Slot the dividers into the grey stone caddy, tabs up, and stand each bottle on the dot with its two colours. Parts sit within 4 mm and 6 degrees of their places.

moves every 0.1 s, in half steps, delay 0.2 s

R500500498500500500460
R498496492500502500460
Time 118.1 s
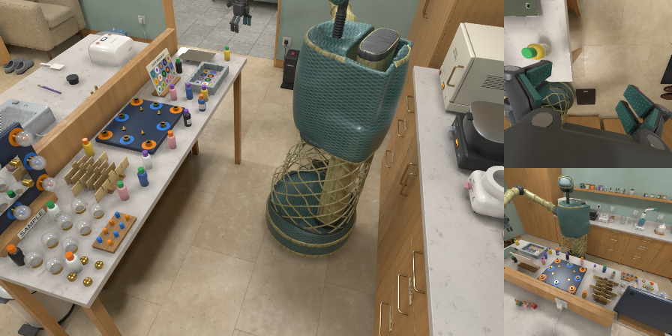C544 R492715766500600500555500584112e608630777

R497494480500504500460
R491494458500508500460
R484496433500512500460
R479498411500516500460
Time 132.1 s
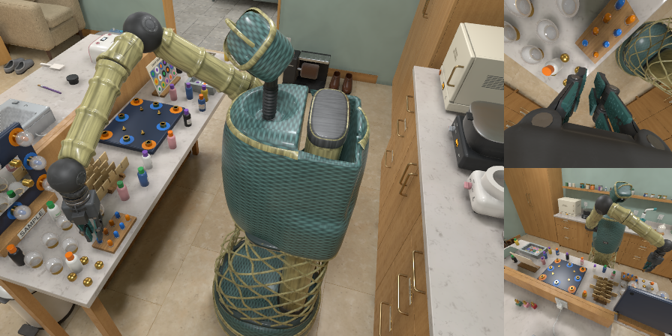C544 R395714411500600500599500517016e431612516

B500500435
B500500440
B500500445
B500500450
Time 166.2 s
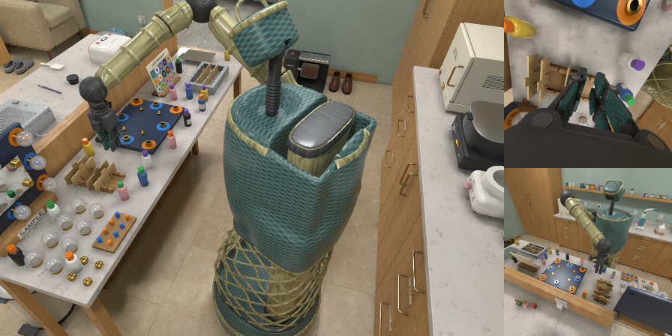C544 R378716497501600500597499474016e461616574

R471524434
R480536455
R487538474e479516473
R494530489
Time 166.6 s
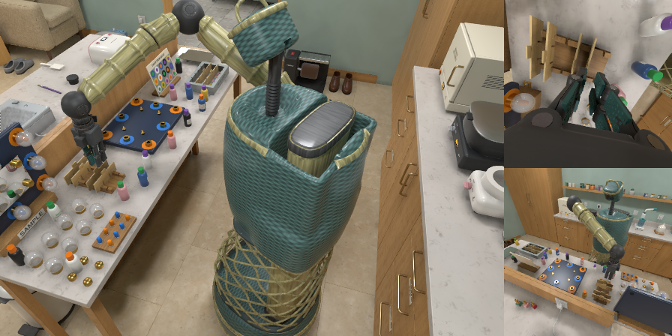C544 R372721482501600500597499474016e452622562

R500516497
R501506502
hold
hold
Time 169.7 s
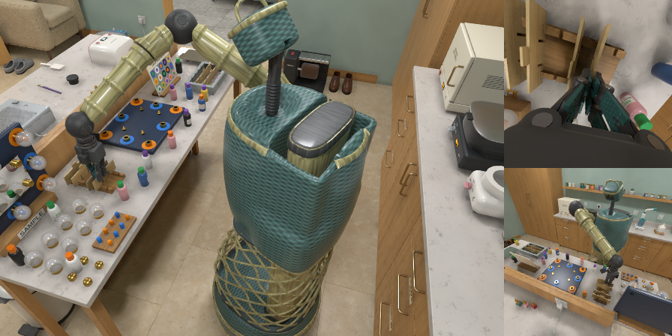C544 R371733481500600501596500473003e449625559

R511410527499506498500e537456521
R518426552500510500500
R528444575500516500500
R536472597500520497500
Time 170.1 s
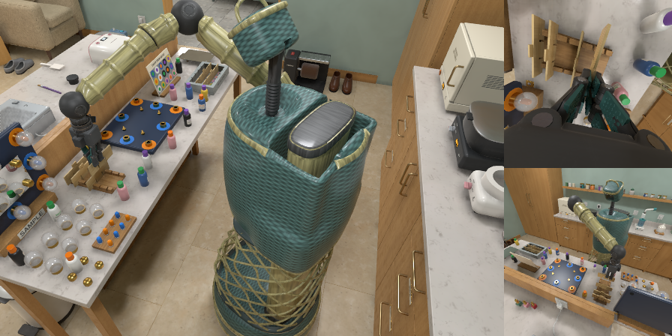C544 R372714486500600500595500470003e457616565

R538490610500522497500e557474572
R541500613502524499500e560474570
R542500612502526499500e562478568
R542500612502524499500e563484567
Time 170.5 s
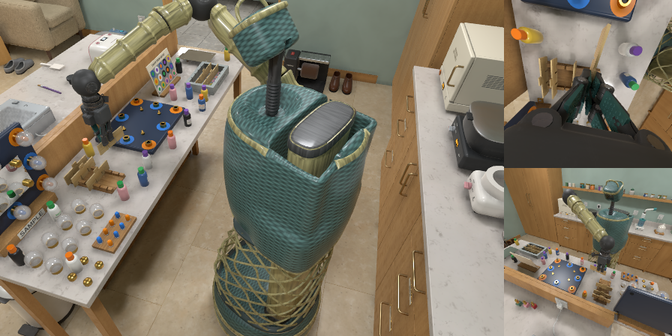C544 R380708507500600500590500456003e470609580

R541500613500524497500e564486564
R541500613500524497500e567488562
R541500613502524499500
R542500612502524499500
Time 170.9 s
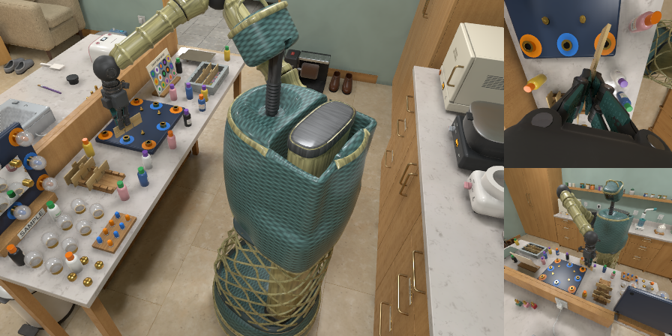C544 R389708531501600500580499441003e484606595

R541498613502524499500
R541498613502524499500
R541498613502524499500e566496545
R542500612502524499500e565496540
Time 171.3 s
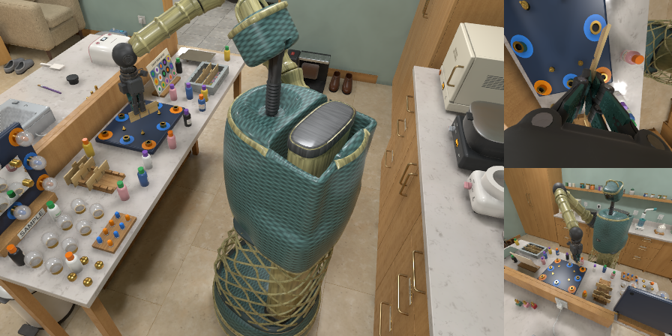C544 R398708555501600500568499427003e499606608

R541500610502524499500e565502540
R540500611502524499500e564506539
R541500613502524499500
R541498613502524499500
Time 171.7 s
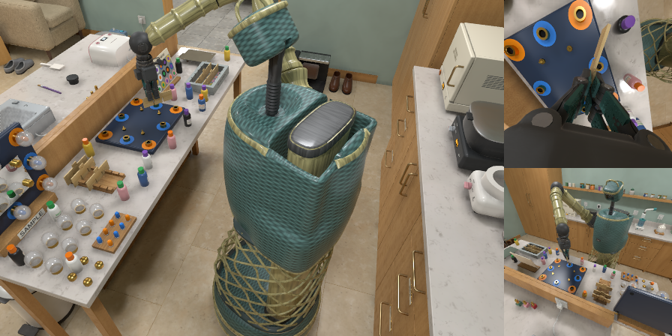C544 R407708579502600500554499416003e514607617

R541498610502522499500
R540498611502522499500
R541500613503524498500
R541500613502524499500e552510520
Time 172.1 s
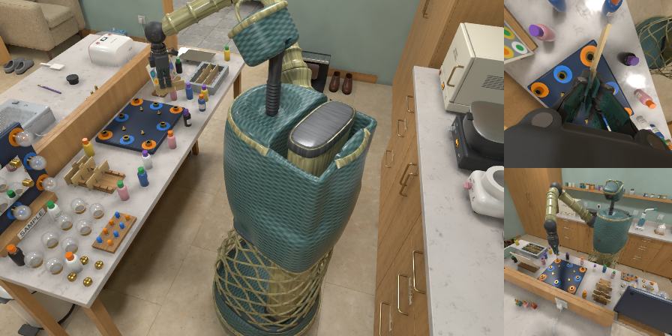C544 R416708604502600500539499408003e528610625

R540498611502524499500
R541498610502524499500
R541498610502524499500
R541500613502524499500
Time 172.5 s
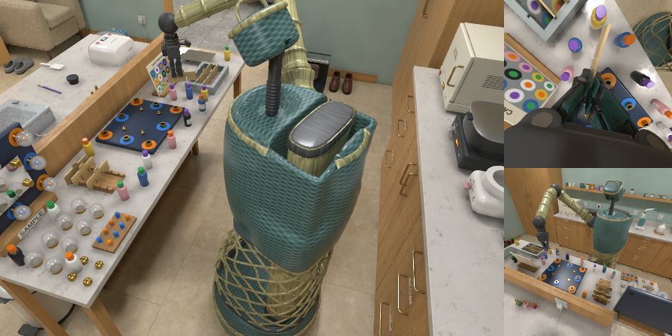C544 R425708628503600499522499402003e539613630

R541498613503524498500
R540500611503524498500
R540500611502524499500
R540500611502524499500
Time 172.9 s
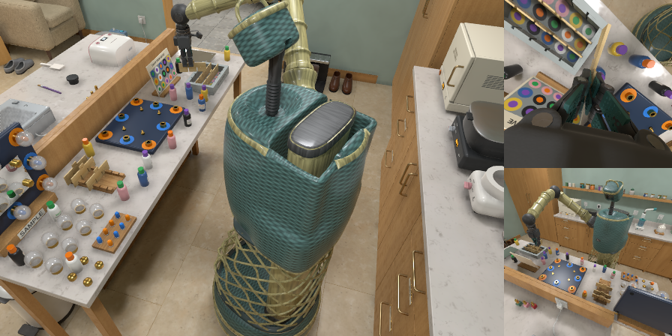C544 R434708652504600499504499400003e547618634

R540498611503524500500
R537498606503522500500e510514510
R534500595502520499500
R528514577502516499500
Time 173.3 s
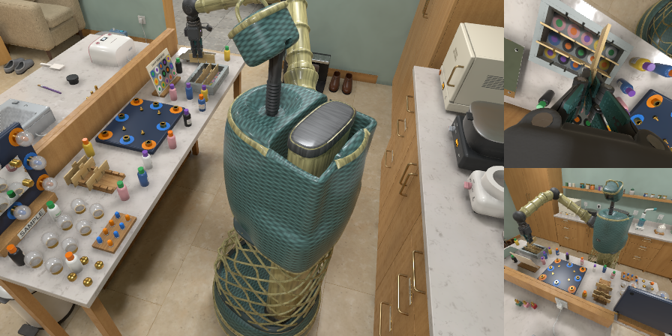C544 R443709677504600499486499401003e551622638

R520530561502514499500
R514546540
R506552521503504500500
R501548504
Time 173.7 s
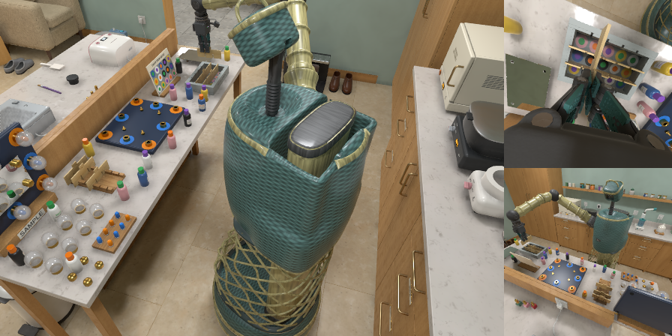C544 R449713692504600498474499403003e550627641

R499536498
R499520498
hold
hold
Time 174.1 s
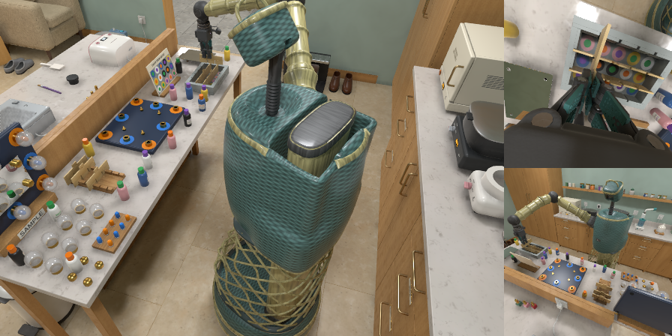C544 R449723694504600499473500404003e550630642

hold
hold
R499500498
R499498496
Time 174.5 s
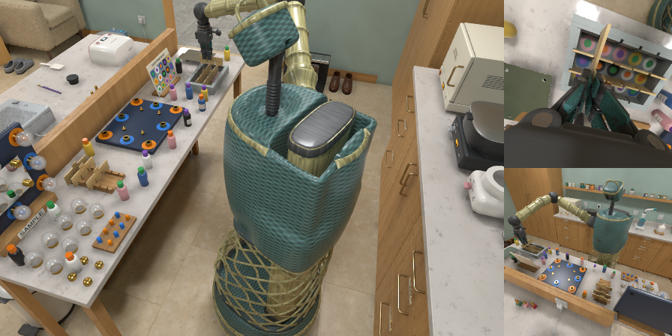C544 R449723694504600499473500404003e550630642

hold
hold
hold
hold
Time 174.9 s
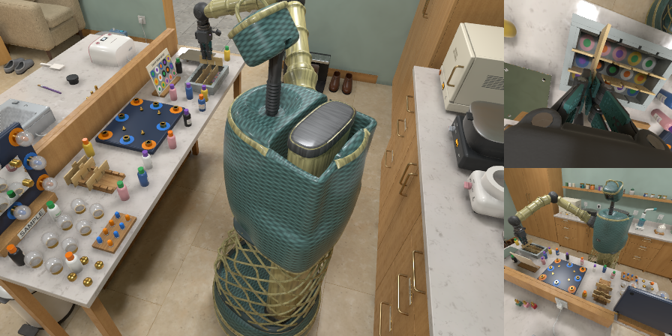C544 R449723694504600499473500404003e550630642

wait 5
R502504499499500498500
R503510498
R502516496
R500516497
R499516498
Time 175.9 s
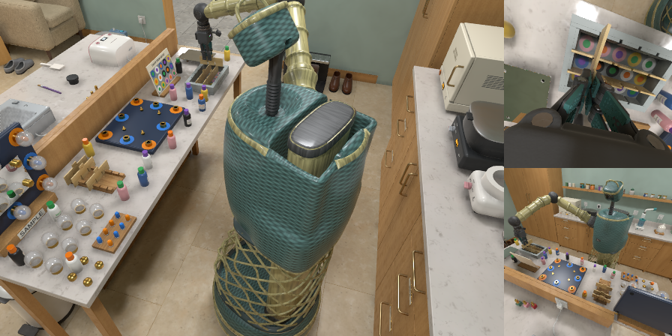C544 R449724694505600498473500404003e549631643

R499516498
R497514500
R497508500
R497508500
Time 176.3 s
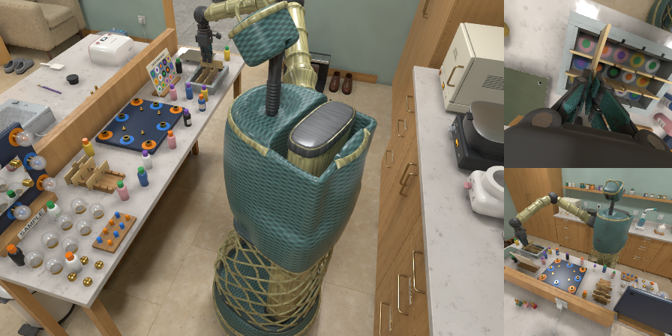C544 R449728693505600499473500404003e549632643

R499510498
hold
R500502500
hold
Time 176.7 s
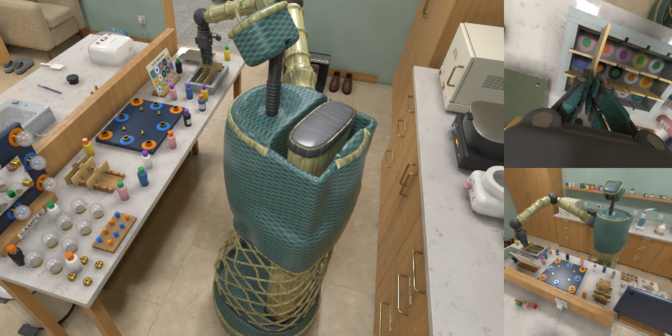C544 R449730694505600498473500404003e548633644

hold
R503500498504500505500
R505504496505502509500
R503512498
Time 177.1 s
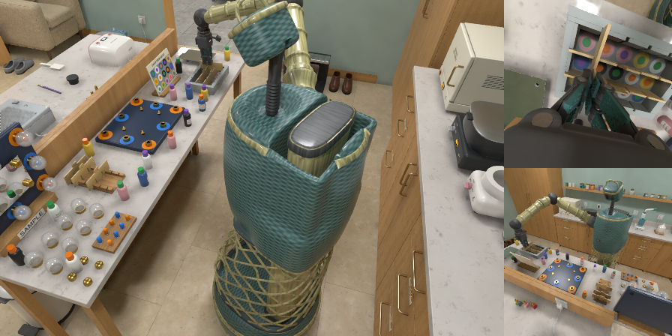C544 R449731694504600499473500404003e549633644

R502520499
R499526498
R499524498
R500518500
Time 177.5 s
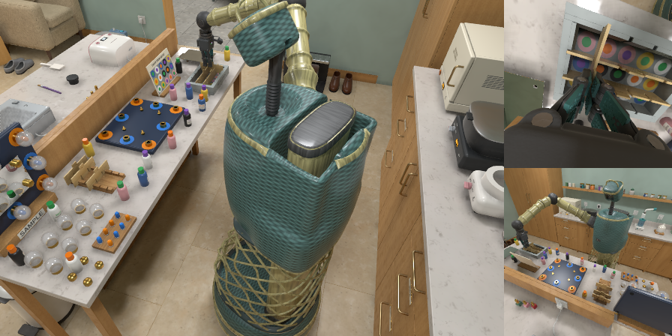C544 R450735693501600500473500404003e551635645

R502510499
R500504500
hold
hold
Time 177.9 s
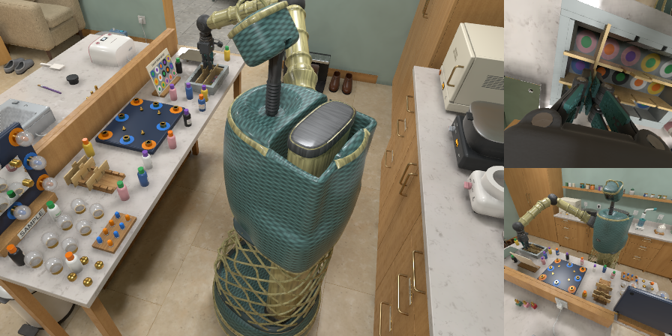C544 R450737693501600500473500404003e551636645

R499500498500500500510
hold
hold
hold
R500486500
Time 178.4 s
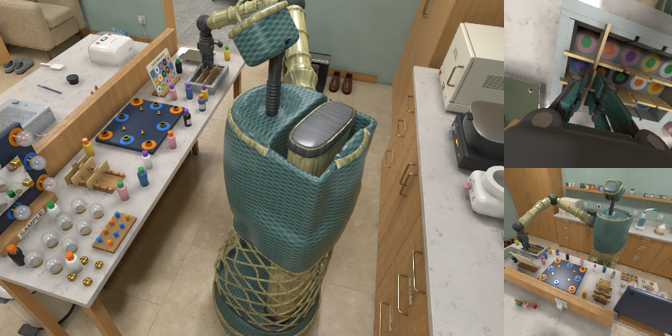C544 R450737693501600500473500404016e551636645

R500466500
R499442498
R500422497e508466484
R497418490500498500500
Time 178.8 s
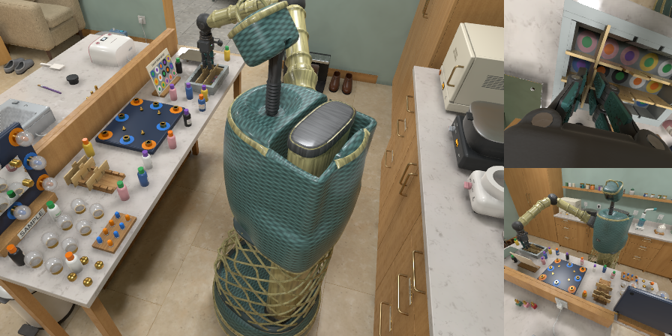C544 R450733694501600500473500404016e552634644

R491430479500496500500
R485456461502492499500
R473480437502486499500
R463494414500482500500
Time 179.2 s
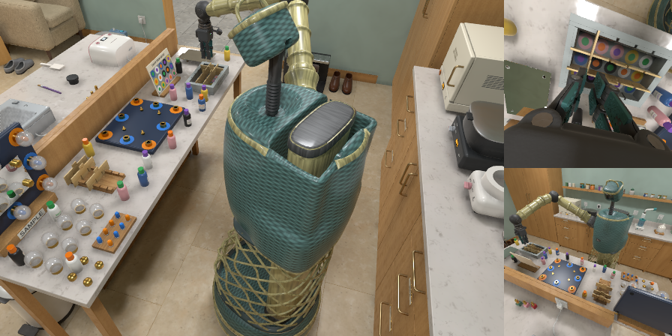C544 R449718691500600500475500403016e553627641

R457498397499478498500
R456500389499476498500
R454500386498476501500
R455498388498476501500
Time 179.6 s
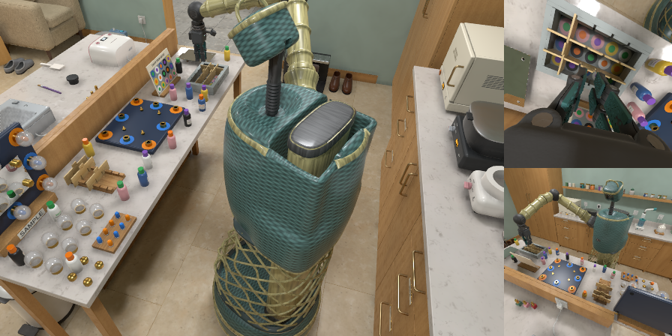C544 R441716672501600501489501401016e550623638

R454498386498476501500e461476480
R451500386500476500500e455476479
R451500386500476500500e454480480
R454498386497476500500e452482482
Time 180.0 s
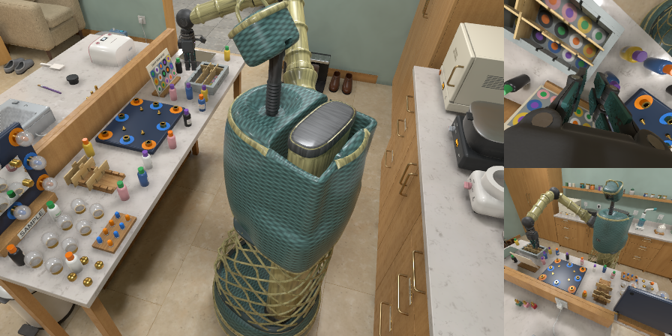C544 R431716648501600501507501400016e542617634

R455500388497476500500
R452500388498476501500
R452500388498476501500
R455498388498476501500
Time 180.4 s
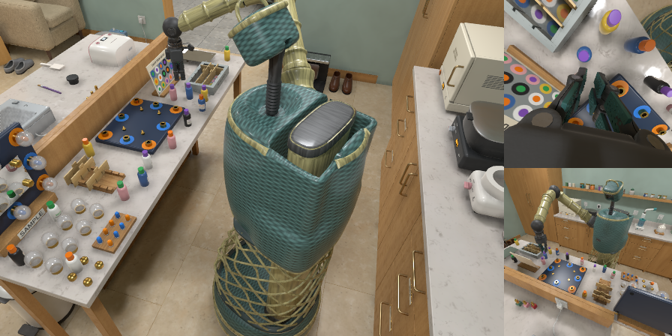C544 R421716624501600501525501403016e531614629

R455500388498476501500
R453500389498476501500
R453500389500476500500e433490461
R453498389500476500500e430490456
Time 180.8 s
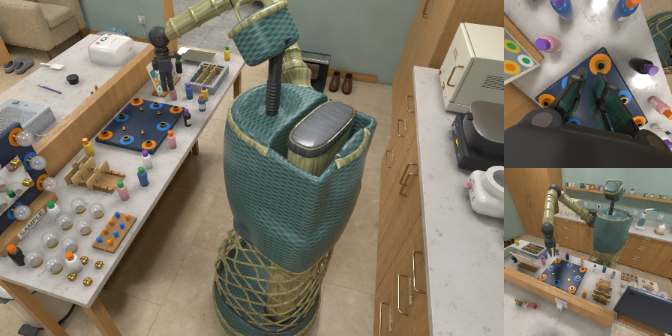C544 R411716600500600501542501409016e517611623

R454498386498476501500e431494458
R455500388498476501500e431498458
R455502388498476501500e430502456
R452500388498476501500e429504452
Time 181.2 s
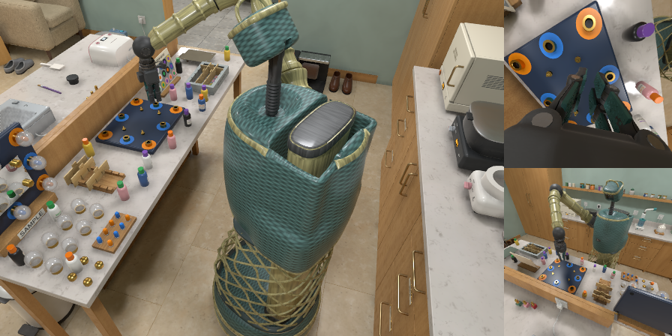C544 R401716576500600501557501418016e502609613

R452498388498476501500e429504449
R455500388498476501500
R456500389500476500500
R456500389500476500500
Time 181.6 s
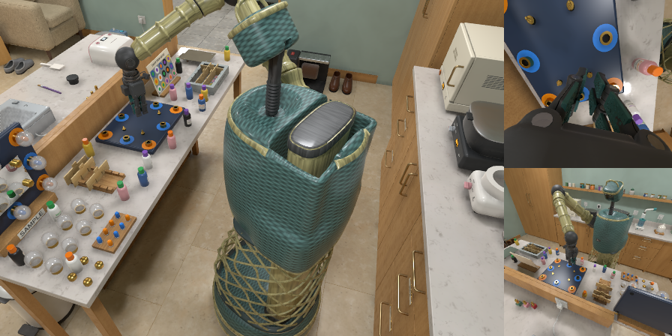C544 R391716552500600501571501430016e487610602

R455500388498476501500
R454500386498476501500e434516435
R453500389498478501500e436516428
R455500388498476501500e439520429
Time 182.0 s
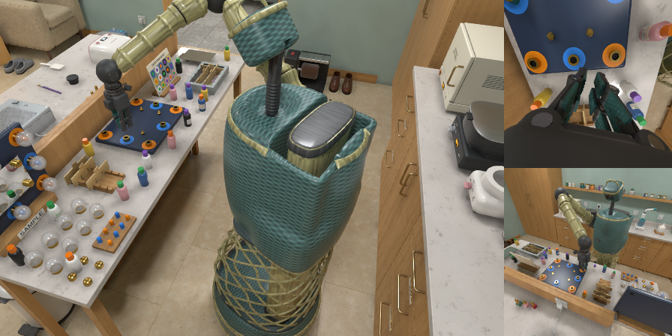C544 R382716528500600501583500444016e472613588

R455500388498476501500e439524429
R456500392500476500500e443526428
R459500397500478500500e447528430
R465510410498482501500e455528436
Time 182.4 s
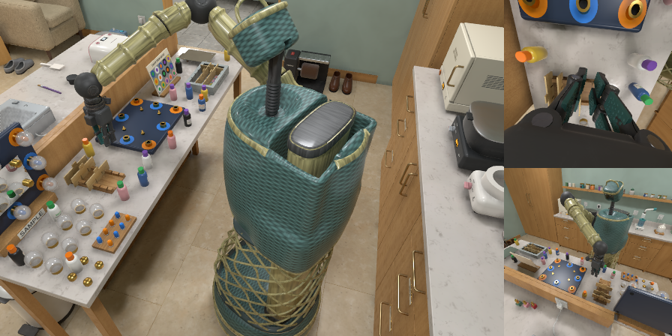C544 R372716504500600500591500459016e458618572

R470524430498486501500
R480536452498490501500
R488538471500494503500
R494530489500496503500
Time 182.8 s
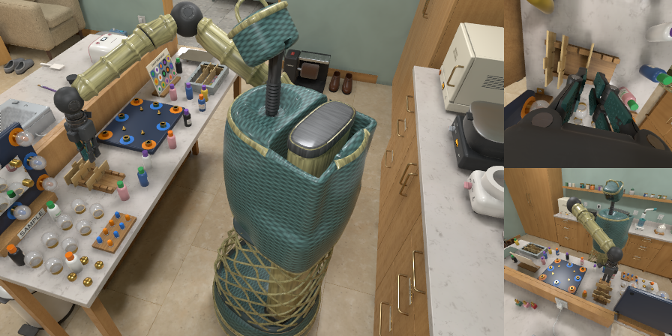C544 R364720486501600500596499471016e449625561

R499516498
hold
hold
hold
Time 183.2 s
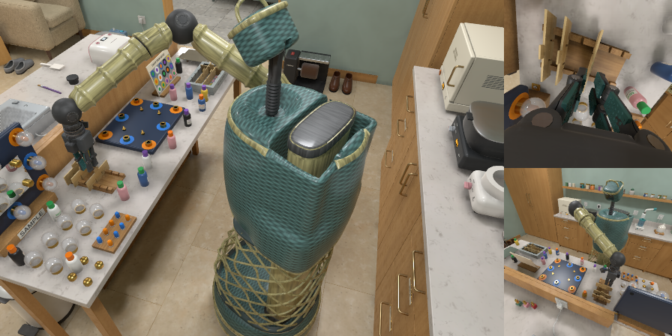C544 R363725483500600500596500473016e448627560

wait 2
R501502502
R501502504
hold
R500500500
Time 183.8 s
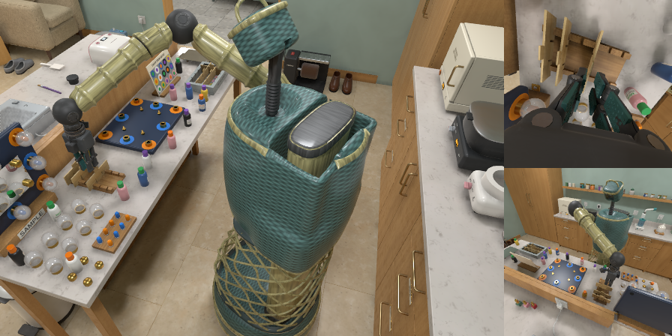C544 R363725484500600500596500473016e448627560

R500500497
hold
R500508497
R500522497502500499500
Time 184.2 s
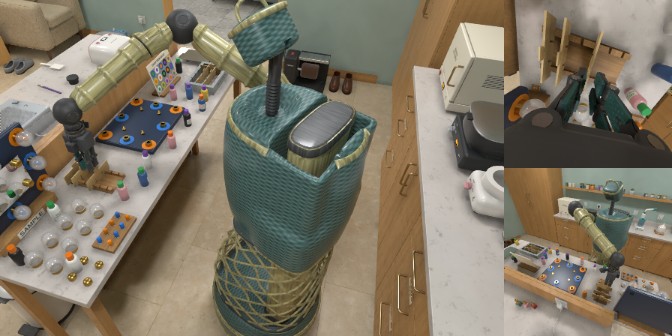C544 R363725484500600500596500473016e448627560

R500540497
R500552497
R499550498
R500540500e491516495
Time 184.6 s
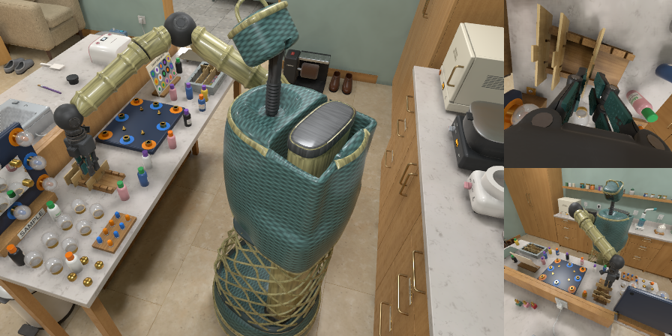C544 R363733483500600501596500473016e445631559

R500524500e495508497
Re499502498
hold
hold
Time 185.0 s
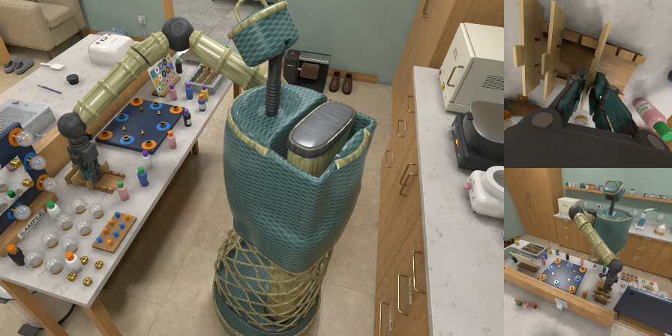C544 R363739483500600501596500473016e444634558

R502500499500500500484
hold
hold
hold
R500488500
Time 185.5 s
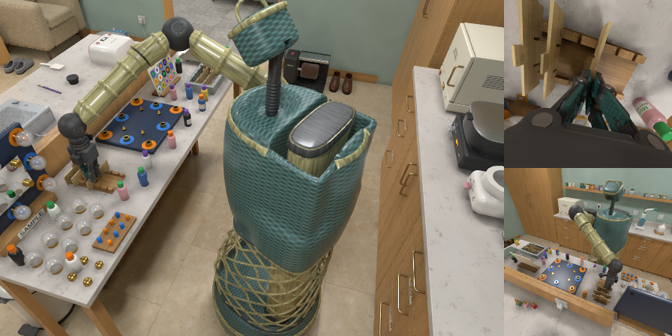C544 R363739483500600501596500473003e444633558

R500468500
R500444500
R500422500
R503410508499502498500e525458506
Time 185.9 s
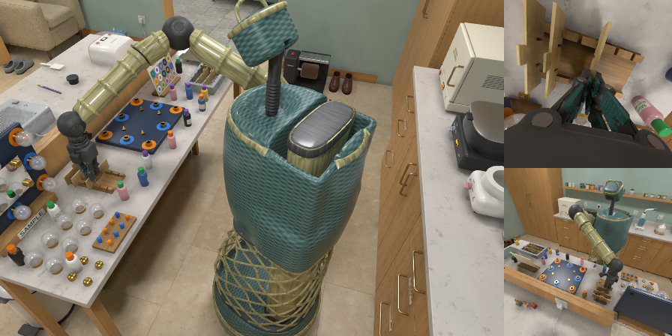C544 R363734483500600501596500473003e446631559

R506408518499504498500
R516418536500508500500
R524434560502514499500
R534458582500518497500
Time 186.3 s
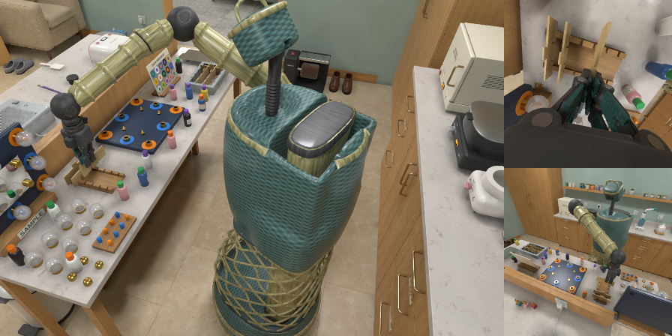C544 R364716486500600500596500471003e452621562

R540482599500522497500e555466569
R543498606502524499500e557470569
R545500605502524499500e559474571
R545500605502522499500e560480570
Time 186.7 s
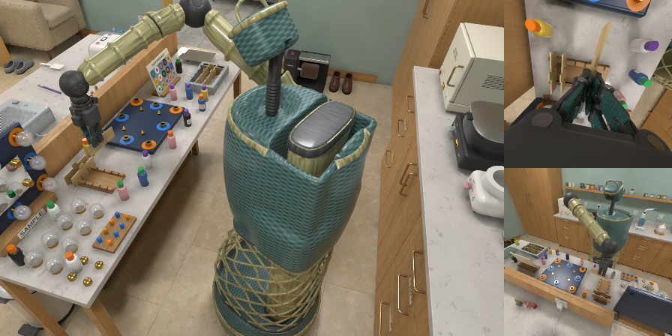C544 R372708504501600500591499458003e464614577

R543498606500524497500e562480566
R543500606500524497500e562484563
R544498608502524499500e566484560
R544500608502524499500e566488558
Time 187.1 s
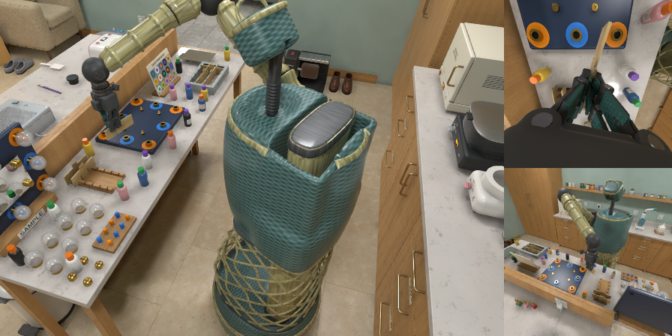C544 R381708527501600500582499442003e477610591

R543498606502524499500e566490555
R542500605502524499500e564492552
R543500603502524499500e565494550
R545500605502524499500e566496548
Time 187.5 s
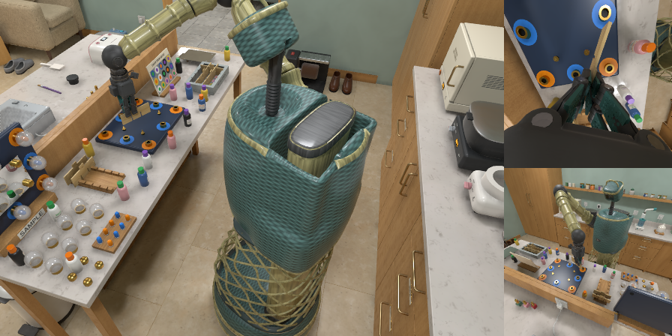C544 R391708550502600500570499429003e491608604

R544498608502524499500e566498545
R543498606500524497500e565500540
R543500603500524497500
R545500605502524499500
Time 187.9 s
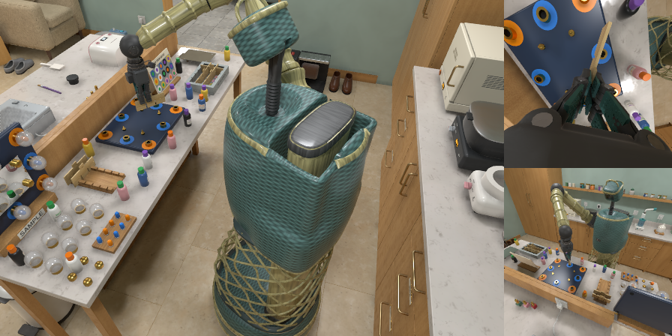C544 R400708573502600500556499417003e506608614

R543498606502524499500
R543498606502524499500
R543500606502524499500
R543500606502524499500
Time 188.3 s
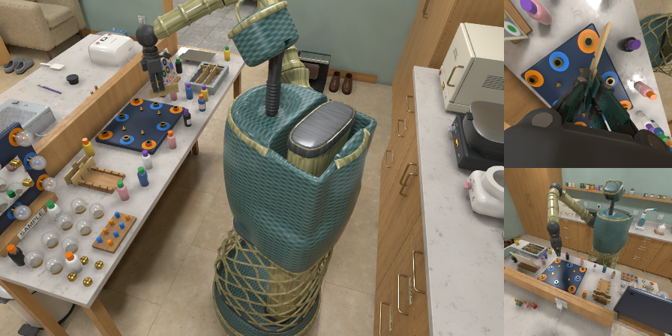C544 R410708596503600499541498409003e520610622

R545498605502524499500e553506522
R545498605502524499500
R542498605502524499500
R542500605502522499500
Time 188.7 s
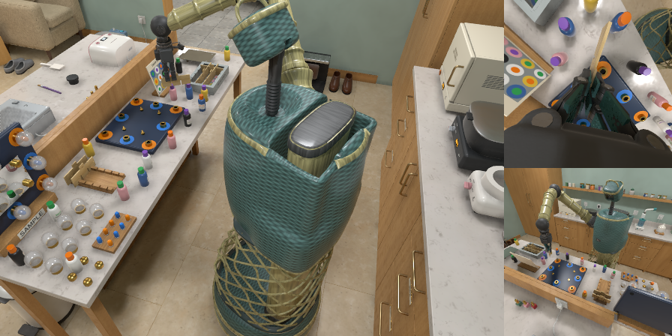C544 R419708619503600499523498403003e533612628

R543500606502522499500
R545500605502524499500
R543498603502524499500
R542498605503524498500
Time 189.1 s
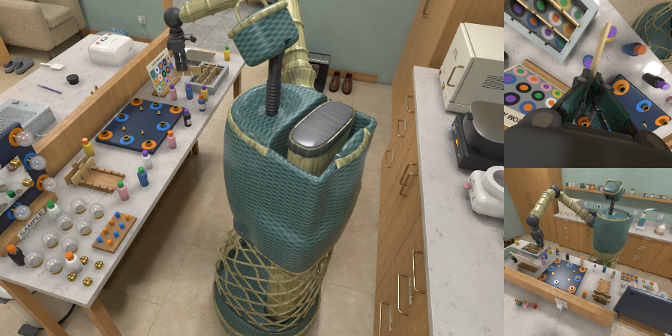C544 R429708642504600498506498400003e543616633

R543498606503524498500
R542500602502524499500e523512510
R540498596503522500500
R533506584503518500500
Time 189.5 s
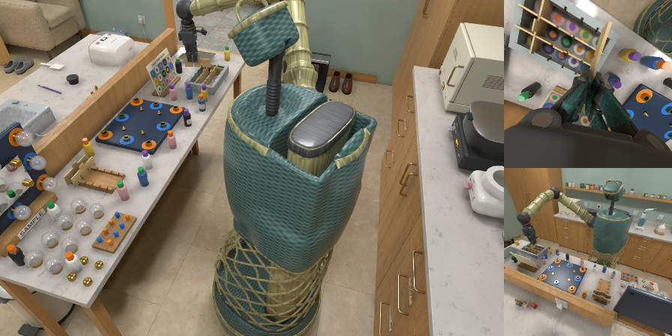C544 R438708664505600498488499401003e549620637

R526522566502514499500
R519540546502512499500
R508552527
R503552510
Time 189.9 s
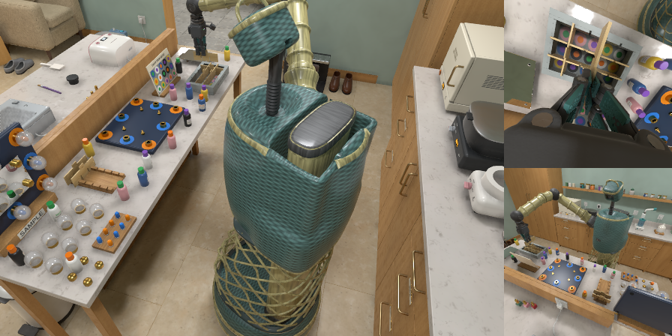C544 R445712681505600498475499403003e551625639

R501546502
R502530499500502500500
R499512498
R499500498
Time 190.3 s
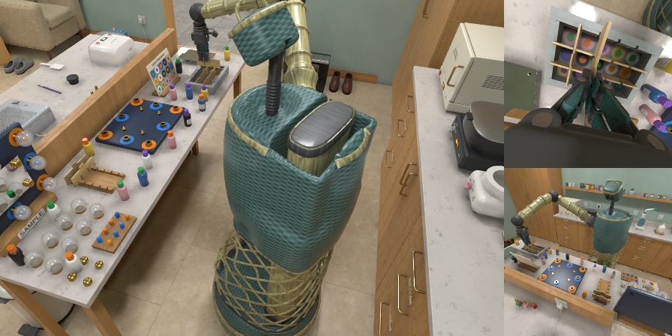C544 R446722684505600499474500404003e550628641

hold
hold
hold
hold
R499498496
